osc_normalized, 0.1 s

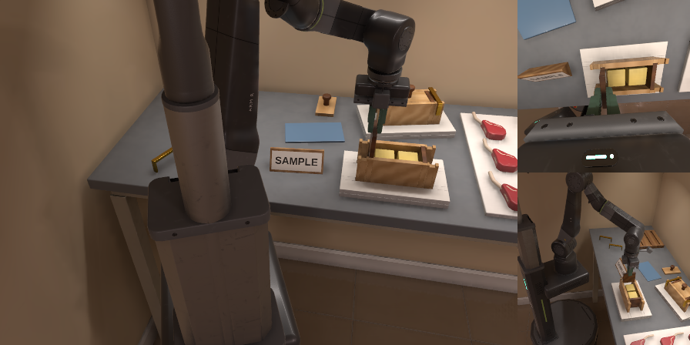R 248 -401 159, 5 -1 -100, -39 -92 -1, 9. Base. Camera -524 -8 704, 77 -12 -63, -18 -98 -4

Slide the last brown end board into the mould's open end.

[0.006, 0.000, -0.012, 0.006, 0.017, -0.007, 1.00, 0.000, 0.000, 0.000]
